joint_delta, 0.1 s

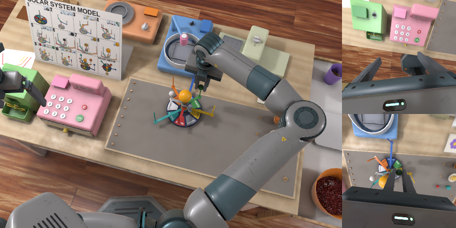R joints 107 56 -106 103 -82 85 67, 593 -360 176, 0 0 -100, -37 -93 -1, 22. L joints 107 50 -83 119 -70 102 -109, 493 247 305, 0 0 -100, 0 -100 0, 128. Torso joints 634. Base. Camera 83 -232 1177, 37 -1 -93, -4 -100 -1

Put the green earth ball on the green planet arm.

R495500499501496496500479 B500500500
